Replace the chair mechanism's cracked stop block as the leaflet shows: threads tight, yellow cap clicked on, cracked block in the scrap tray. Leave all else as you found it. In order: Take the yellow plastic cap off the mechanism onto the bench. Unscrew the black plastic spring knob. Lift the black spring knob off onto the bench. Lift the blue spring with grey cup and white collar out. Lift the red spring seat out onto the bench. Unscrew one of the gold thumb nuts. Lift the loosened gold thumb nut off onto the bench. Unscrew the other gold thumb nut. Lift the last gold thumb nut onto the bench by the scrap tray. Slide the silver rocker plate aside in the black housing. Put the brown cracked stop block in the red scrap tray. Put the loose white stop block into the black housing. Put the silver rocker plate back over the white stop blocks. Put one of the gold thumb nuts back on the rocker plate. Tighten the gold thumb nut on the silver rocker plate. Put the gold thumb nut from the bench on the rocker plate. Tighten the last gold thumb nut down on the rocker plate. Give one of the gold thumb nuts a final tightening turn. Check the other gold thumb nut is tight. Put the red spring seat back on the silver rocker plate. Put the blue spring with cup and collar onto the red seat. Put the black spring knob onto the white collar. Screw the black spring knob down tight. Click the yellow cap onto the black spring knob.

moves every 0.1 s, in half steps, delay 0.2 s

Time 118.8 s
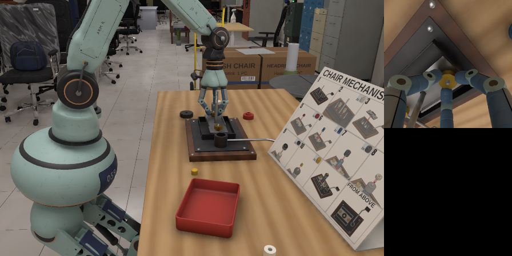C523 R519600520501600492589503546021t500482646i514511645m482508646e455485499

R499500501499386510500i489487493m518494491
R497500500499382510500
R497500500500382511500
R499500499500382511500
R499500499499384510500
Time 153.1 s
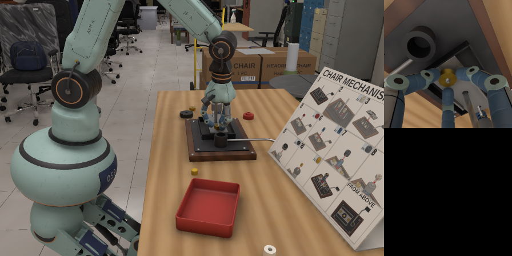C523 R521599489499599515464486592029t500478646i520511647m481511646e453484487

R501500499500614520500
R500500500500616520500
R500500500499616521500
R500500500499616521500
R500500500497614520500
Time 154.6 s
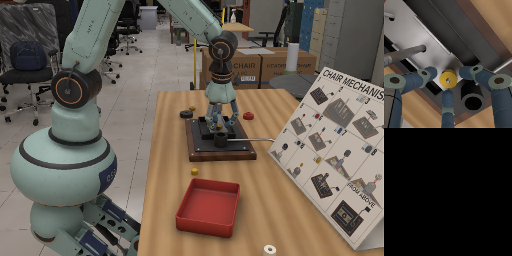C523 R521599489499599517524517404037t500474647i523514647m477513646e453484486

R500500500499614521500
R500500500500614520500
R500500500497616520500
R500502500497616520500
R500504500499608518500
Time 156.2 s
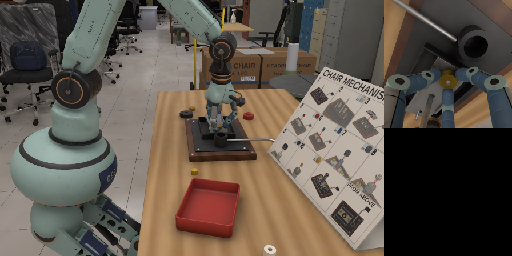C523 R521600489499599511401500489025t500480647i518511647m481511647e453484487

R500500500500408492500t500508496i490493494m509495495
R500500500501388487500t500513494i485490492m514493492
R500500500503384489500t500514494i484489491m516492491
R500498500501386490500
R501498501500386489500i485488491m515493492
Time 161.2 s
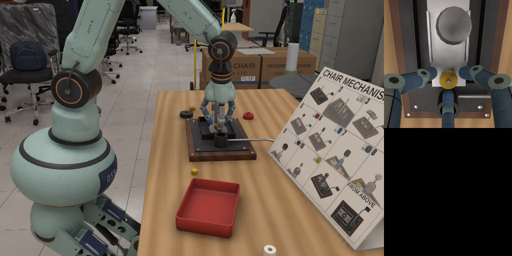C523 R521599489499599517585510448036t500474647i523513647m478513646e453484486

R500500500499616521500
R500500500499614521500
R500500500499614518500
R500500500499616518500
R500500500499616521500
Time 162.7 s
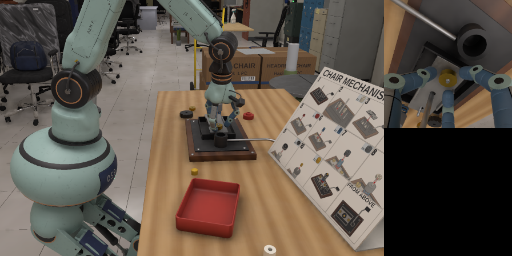C523 R521599489499599516400500491036t500474647i523513647m478513646e453484486

R500500503484496499500t500505500i495497500m504497500
R500498503489492497500t500505500i495497500m504497500
R500500500496482499500t500503500i499499499m504498500
R500500500500446494500t500503498i494496497m503498498
R500500500500408492500t500508496i489492494m510495495
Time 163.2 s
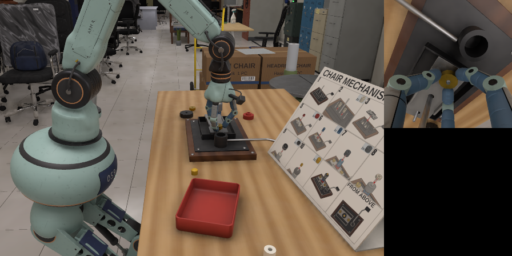C523 R521600489500600509401501485024t500481647i518511648m483510647e453484488

R500500500501388490500t500512494i484489491m515492492
R500500500501384490500t500513494i483488490m516492491
R500500500501384487500
R499498501501386487500
R501498501501386490500t500513494
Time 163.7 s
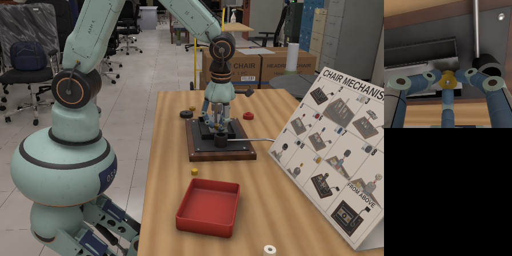C523 R521600489499600509450507414021t500481646i516510647m484509646e453484488

R501500501501384490500m514492493
R500498503503384489500
R499498501501384487500
R499500501500384489500i485487490
R500500503501384490500
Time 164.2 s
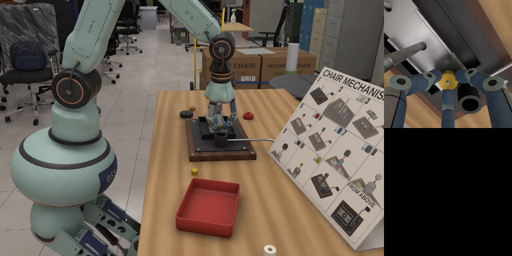C523 R521600489499600509553508415021t500482646i515511647m484509646e453484488

R500500503501384490500
R499500501503384489500
R499500501503384489500
R499500501501386490500i485486490
R499500501501384490500
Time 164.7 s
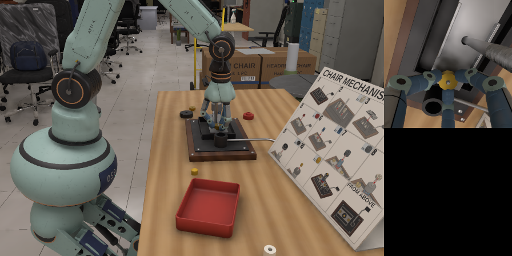C523 R521600489500600508600500507021t500482646i516511647m484509645e453484488

R499500501501386490500
R499500501503384489500
R499500501503386489500
R499500501501384490500
R499500501501384490500
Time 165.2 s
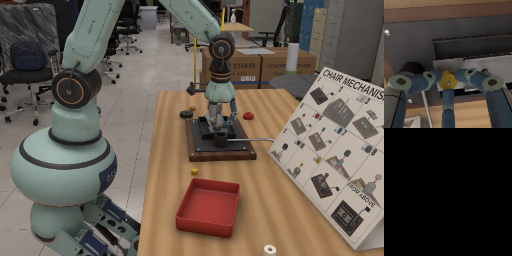C523 R521600489500600508541492591021t500482646i516510647m484510646e453484488

R499500501501386490500
R499500501501384490500
R499500501501384490500
R499500501501392490500
R500500500503434494500
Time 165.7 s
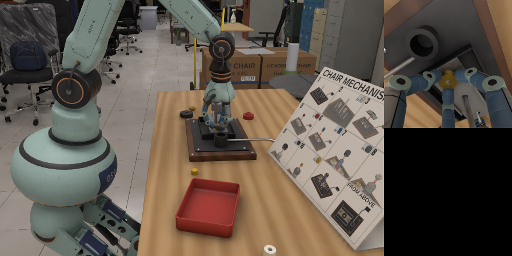C523 R521600489500600508438493578021t500482646i516510647m484510646e453484488

R500500500501476499500
Rt500511495i487488492m512492493
Rt500508497i490489494m509493495
Rt500506497i492492495m507495496
R500500500503502500500t500502499i497497499m503498499
R500498500504512501500t500499500i501501500m499501500
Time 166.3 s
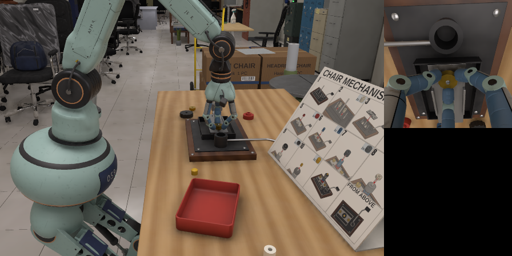C523 R521600489499600509412495548021t500481646i516509647m484509646e453484488

R500498497507552507500t500497500i502502500m497502500
R500496497510592513500t500496500i504503500m496502500
R500496497507612515500t500494500i505503500m494503500
R500496500505616518500i504502500m496502500
R500498500503614520500t500498500
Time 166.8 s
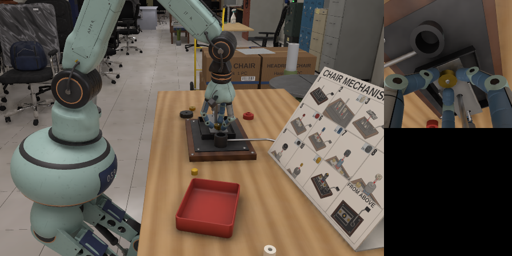C523 R521599489499599515444487582029t500477646i519512647m481512647e453484487

R500500500500614520500m499500500
R500500500499614521500
R500500500499616521500
R500500500499614521500
R500500500499616521500
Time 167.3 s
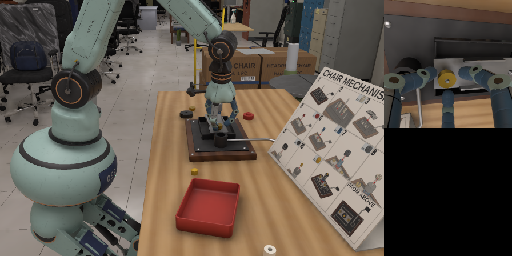C523 R521599489499599516548486587036t500474646i522513647m478513647e453484486

R500500500497616520500
R500500500497614520500
R500500500499614518500
R500500500500614520500
R500500500500616520500
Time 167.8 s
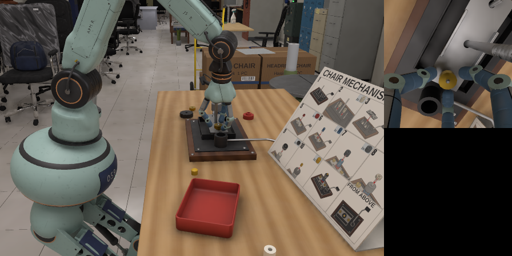C523 R521599489499599516600501499036t500474646i522513647m478513647e453484486

R500500500499616521500
R500500500497616520500
R500500500497614520500
R500500500500616520500
R500500500500616520500
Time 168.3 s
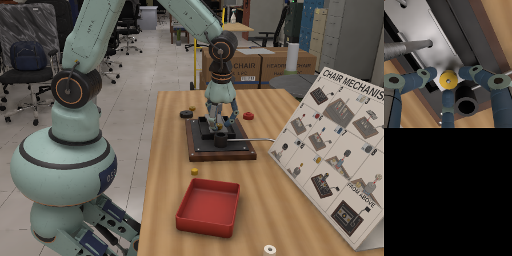C523 R521599489499599516545515412036t500474646i522513647m478513647e453484486

R500500500497614520500
R500500500497614520500
R500500500497614520500
R500500500499614521500
R500502500500614520500
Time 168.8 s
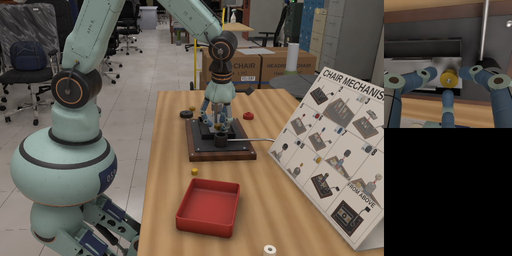C523 R521599489499599516441513420036t500474646i522513647m478513647e453484486

R500504500499608518500
R500502500497566511500
R500502500499524504500
hold
R500500500
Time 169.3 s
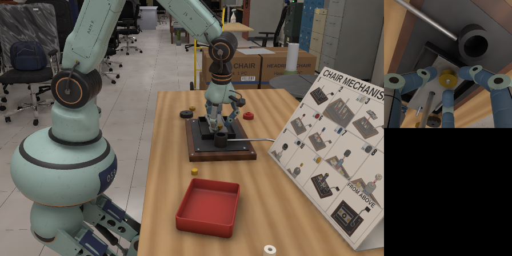C523 R521599489499599516400501490036t500474646i522513647m478513647e453484486

Rt500505500i495497499m504498500
R500502500
R500504500499498499500i495497500m504498500
R499504501493496499500t500505500i496498500m504497500
R500500503484496499500i496498500m504497500
R500500503487492499500t500499500i499500500m504497500
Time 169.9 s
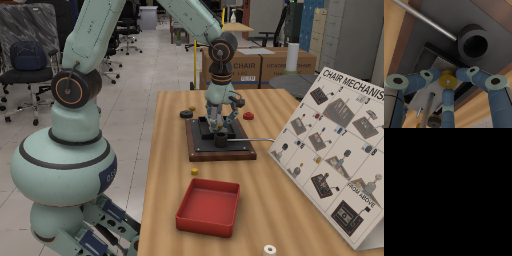C523 R521600489499599516400501490028t500478646i519511646m480511647e453484486

R499500501496482499500t500503499i496497498m504498498
R500500500500446494500t500508496i489493494m509495495
R500500500501408490500t500513494i483490490m515493491
R500500500501388490500t500513494i483489490m516493491
R500500500501386490500
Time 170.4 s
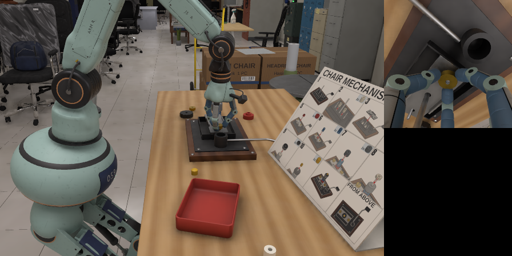C523 R521600489500600509405502470023t500480646i517510647m483509647e453484488

R500498500500386489500i484489491
R500498500501386487500
R501498501503384489500i484488491m515494493
R501498501501384490500
R501500501500386489500
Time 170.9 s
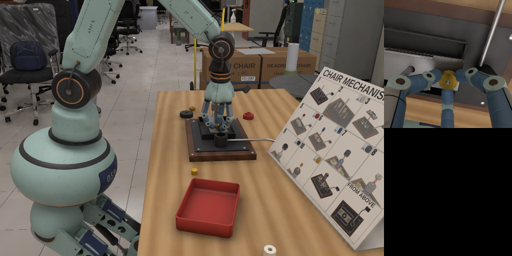C523 R520600489500600508480508402021t500481646i516510646m484508645e453484488

R501500501501384487500
R500498503503384489500
R500500503501384490500
R500500503501384490500i484487490m515494493
R500500503501384490500
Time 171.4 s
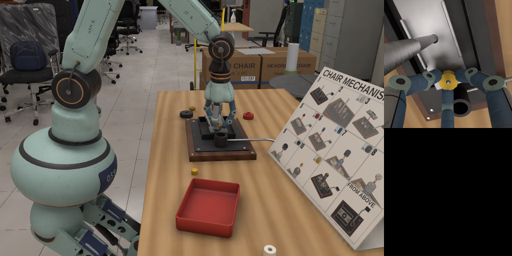C523 R521600489500600508577506437021t500482646i516510647m484509645e453484488

R500500503503386489500
R499500504503384489500
R499500504501384490500
R499500504501384490500
R497500503501384490500t500511495i484487489m515495493
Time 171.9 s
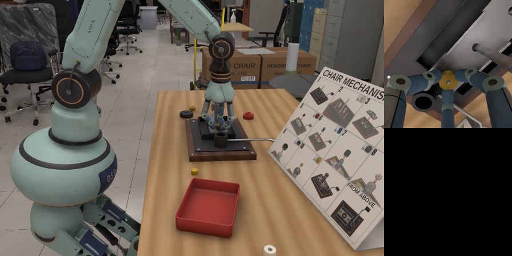C523 R521600489500600508592497538021t500482646i516510647m484509645e453484488

R497500503501384490500
R497500503501384490500
R497500503501384490500
R496500501501386490500
R497500500503386491500
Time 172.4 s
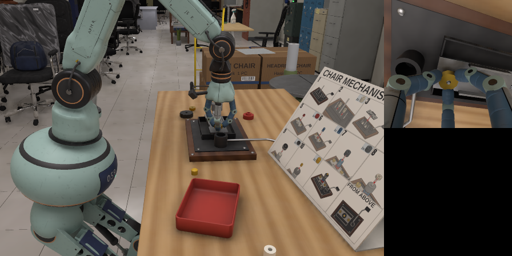C523 R521600489500600508520492598021t500482646i517510647m484509646e453484488

R497500500503386491500
R497500500501392490500
R497500500501432493500
R497500500501476499500
hold
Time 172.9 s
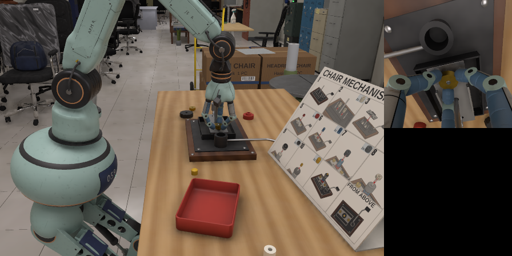C523 R521600489500600508418495557021t500482646i516510646m484509646e453484488

R499500499500500500500
hold
Rt500508497i488490493m512496495
R499500499503502500500t500503499i496497498m504499498
R499498499506512503500t500499500i501500500m499500500
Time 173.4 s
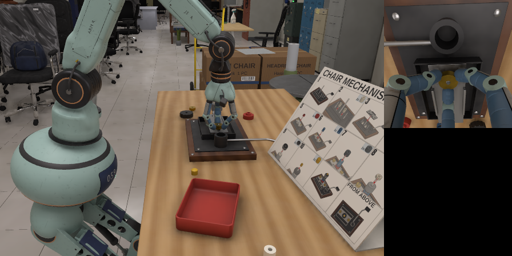C523 R521600489500600508412496547021t500482646i516509646m484509646e453484488

R499496499509552508500t500497500i503501500m497502500
R499496499509594514500t500495500i504502500m496502500
R499496499506614517500
R500498500505614518500i502502500
R500498500503614520500t500499500i502502500m498501500
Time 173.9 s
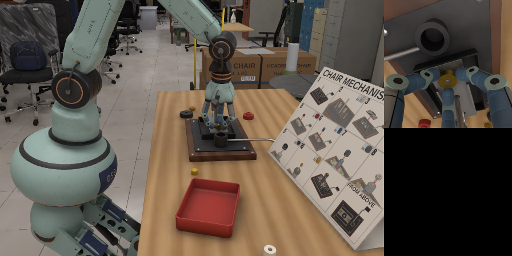C523 R521599489499599514435489576028t500478646i519510647m481511646e453484487

R501500499500614520500t500499500
R500500500499616521500
R500500500499614521500t500499500m499501500
R500500500497614520500
R500500500497616520500
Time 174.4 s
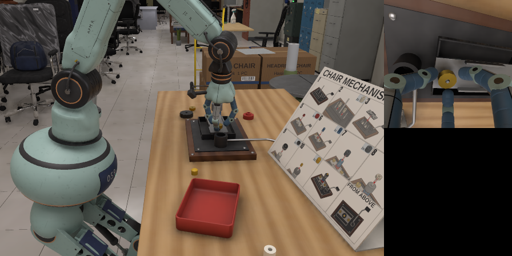C523 R521599489499599517538485591034t500475646i522513647m478512646e453484486

R500500500500616520500
R500500500500616520500
R500500500499614521500
R500500500499614521500
R500500500497614520500
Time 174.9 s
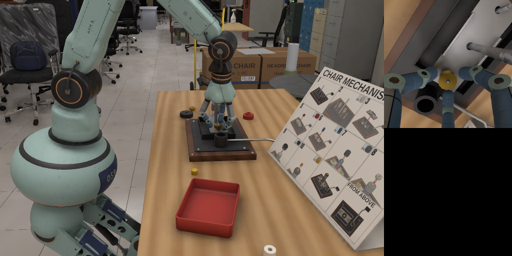C523 R521599489499599517598498519035t500475646i522513647m478513646e453484486

R500500500497616520500
R500500500499614518500
R500500500500616520500
R500500500500616520500
R500500500499616521500
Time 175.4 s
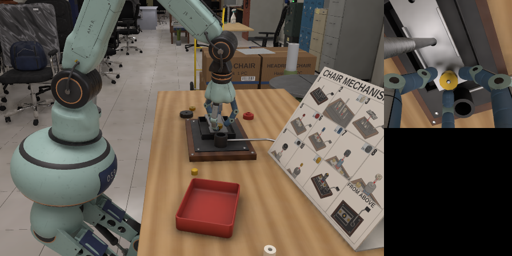C523 R521599489499599516555514417035t500475646i522513647m478513646e453484486

R500500500497616520500
R500500500497616520500
R500500500499614521500
R500500500499614521500
R500502500497616520500
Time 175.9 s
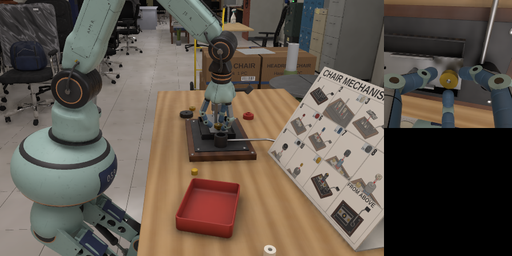C523 R521599489499599516450514415035t500475646i522513647m478513646e453484486

R500502500499606518500
R500502500500568511500
R500502500499524504500
hold
hold
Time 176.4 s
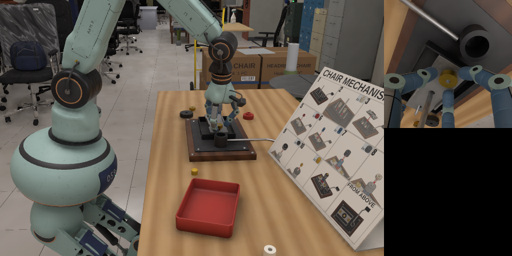C523 R521599489499599517401501489035t500475646i522513647m478513646e453484486

R500502500500498500500t500504500i496497500m504497500
R500504500499496499500
R501502501493496499500t500504500i496497500
R500500503486496497500t500504500i495497500m504498500
R500500503489494497500t500504500i495498500m504498500
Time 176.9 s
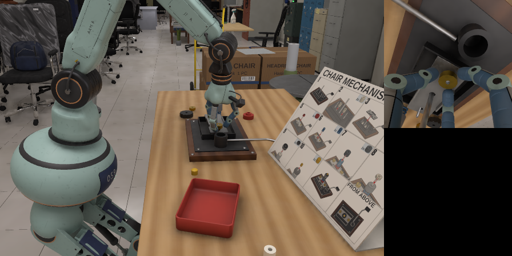C523 R521600489499599516400500490032t500476646i521512647m479512646e453484486

R499500501496482499500t500504500i499500499m504498500
R500500500499446496500t500499500i500500499m502499500
R500500500500408492500t500505498i492495496m506497497
R500500500501390490500t500509496i487491494m512495494
R500500500501384490500t500513494i481488490m517492490
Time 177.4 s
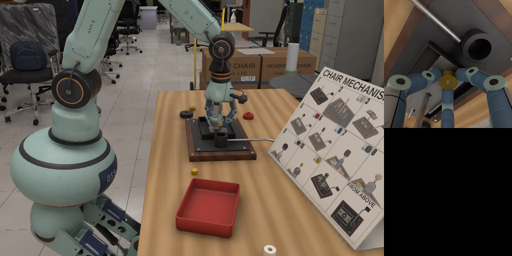C523 R521600489500600509403502477024t500480647i518511647m483509647e453484488

R500500500500384489500
R500500500501386487500
R500498500503386489500m516494492
R501498501501386490500
R501498501501386490500
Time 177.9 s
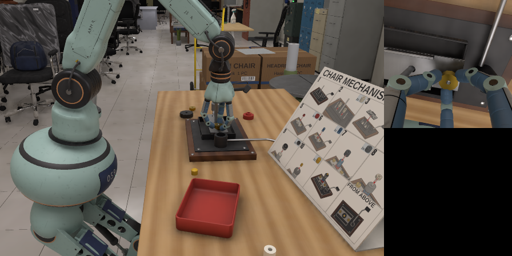C523 R520600489500600508481508402021t500482646i516511646m484507646e453484488

R501498501501386490500
R501498501503384489500
R501498501503384489500
R500498503501384487500
R500498503501384487500i483487490m517496493
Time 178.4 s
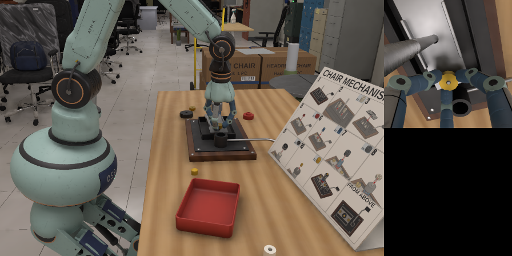C523 R521600489499600508577506436021t500482646i516511647m483507645e453484488

R500498503501386490500
R500498503501384490500
R500498503501384490500
R499500504501384490500
R499500504501386490500
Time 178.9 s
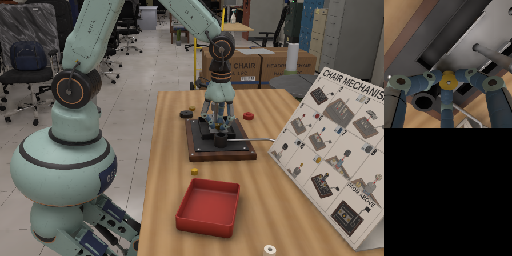C523 R521600489500600508592497538021t500482646i516510647m484507646e453484488

R497500503503384489500
R497500503503384489500i481489489m516495493
R497500503501388490500
R497498503501384490500
R497496503501386490500
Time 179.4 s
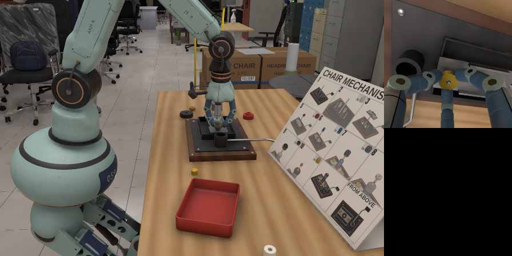C523 R521599489500600509509491599021t500482646i517510647m484508646e452483488

R497496500500386489500
R497496500501394490500
R497498500500434494500
R497498500500474497500
hold
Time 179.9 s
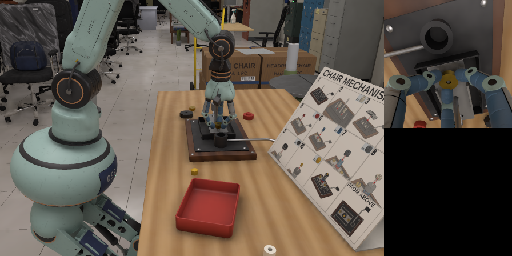C523 R521599489500600509418495557021t500482646i517510647m484508646e452483488

hold
R500480500
R499462499t500511495i480489488m515495493
R499458496t500509497i482491490m512496495
R501462490499506501500t500507497i484492491m510497496
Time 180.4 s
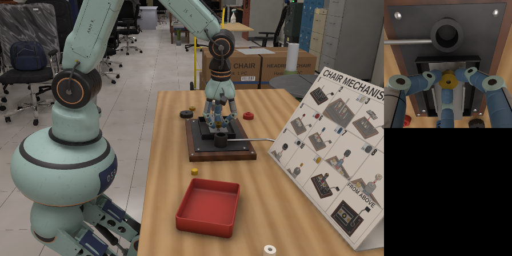C523 R521598489500600509412496547021t500482646i517510647m484508646e451483488

R502450472499530504500
R504438450497554506500
R505448432497568506500i484491491m511497495
R507470421497576506500t500509496i482490490m513496494
R507494418496578507500t500510496i481489489m515495493
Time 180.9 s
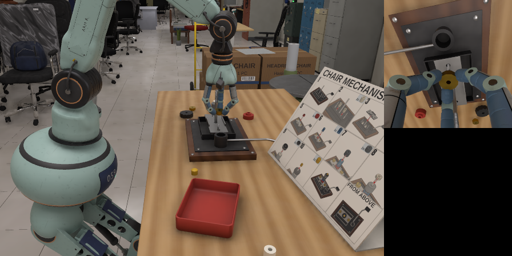C523 R521584483500600508423495564021t500482646i517510647m484508646e445480487

R506510422494576506500t500511495i480489488m515494492
R506520428496576504500
R505530432496576504500
R505540435494576503500
R505550441494576503500
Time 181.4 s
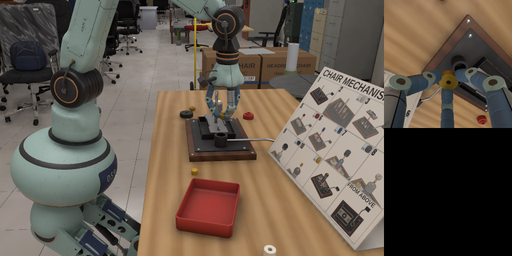C523 R522582462500600505485495599021t500482646i516510647m484508646e448482483

R502562449494576503500
R504572456496576501500
R504582467496572501500
R500584480496562501500
R500566492497538500500m515495493
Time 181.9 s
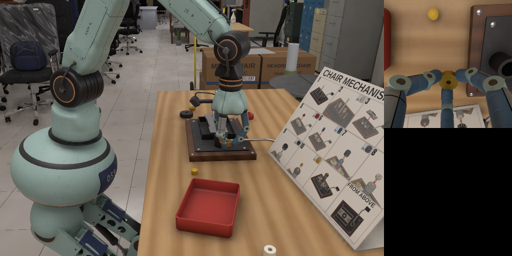C523 R523597446500600502554499584021t500482646i516510647m484508646e457487476

R500544497499514499500
R500524500
R499514501t500506497i484491491m510498496
R499506501
hold
